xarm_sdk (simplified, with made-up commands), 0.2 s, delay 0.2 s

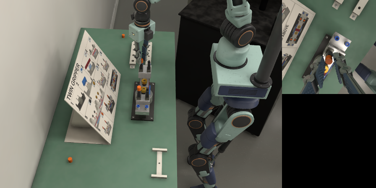R 423 33 188, 0 0 -100, -70 -72 0, 22. Base. Camera 360 1154 1144, 4 -69 -73, -100 -7 1
arm.set_servo_cartesian([422.9, 32.9, 187.5, -179.9, 0.0, -44.2])
arm.set_gripper_position(134)
base.move(0.0, 0.0, 0.0)

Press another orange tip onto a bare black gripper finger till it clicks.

arm.set_servo_cartesian([422.8, 32.8, 194.6, -180.0, 0.0, -44.2])
arm.set_gripper_position(185)
base.move(0.1, 0.1, 0.0)
